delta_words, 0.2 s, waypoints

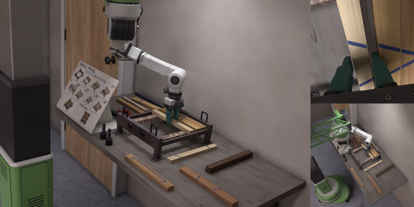R 151 751 1783, 0 100 0, 79 0 62, 36. Base. Camera 842, 3 35 94, 100 -8 0

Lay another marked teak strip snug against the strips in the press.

R left 1 up 1 tipaway 1 tipright 2 open 5 B500500500
